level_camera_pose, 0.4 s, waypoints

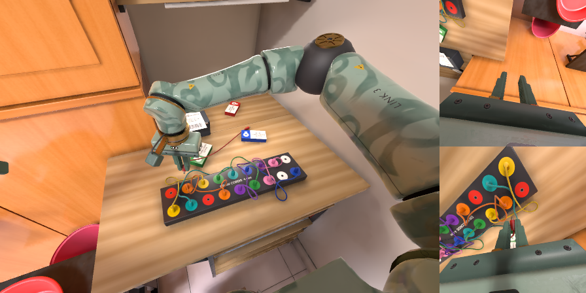R -105 393 291, 0 100 1, -99 0 10, 11. L -376 219 153, -17 87 46, -94 0 -34, 26. Base. Head -20 47. Camera 485, 0 73 68, 100 0 0
R474598323500600501401500510011 L406555288483587546406500466026 B500500500 E500500

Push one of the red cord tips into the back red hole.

R462594308493591541402500483000
